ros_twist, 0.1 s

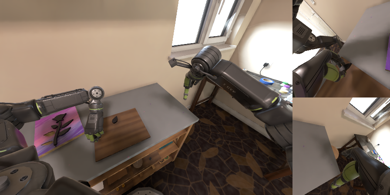R 568 -30 246, 0 0 -100, 100 0 0, 96, tips 15 -12 123, 21 106 124, 4 106 125, -13 107 122, -28 104 102. L 268 357 74, -1 -1 -100, 95 30 -1, 13, tips 15 -33 124, 24 -61 126, 7 -60 125, -10 -43 56, -22 -41 51. Base. Camera 103 30 548, 73 25 -64, 33 -94 0

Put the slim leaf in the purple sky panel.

right_twist: {linear: {x: 0.000, y: 0.000, z: 0.000}, angular: {x: 0.00, y: 0.00, z: 0.00}}
right_gripper: {position: 0.096}
right_thumb: {thumb_x: 0.000, thumb_y: 0.000, thumb_z: 0.000}
right_index: {index_x: 0.000, index_y: 0.000, index_z: 0.000}
right_middle: {middle_x: 0.000, middle_y: 0.000, middle_z: 0.000}
right_ring: {ring_x: 0.000, ring_y: 0.000, ring_z: 0.000}
right_little: {little_x: 0.000, little_y: 0.000, little_z: 0.000}
left_twist: {linear: {x: -0.094, y: 0.228, z: -0.001}, angular: {x: -0.03, y: 0.00, z: 0.33}}
left_gripper: {position: 0.000}
left_thumb: {thumb_x: 0.000, thumb_y: 0.000, thumb_z: 0.000}
left_index: {index_x: 0.000, index_y: 0.000, index_z: 0.000}
left_middle: {middle_x: 0.000, middle_y: 0.000, middle_z: 0.000}
left_ring: {ring_x: 0.000, ring_y: 0.000, ring_z: 0.000}
left_little: {little_x: 0.000, little_y: 0.000, little_z: 0.000}
cmd_vel: {linear: {x: 0.000, y: 0.000}, angular: {z: 0.00}}
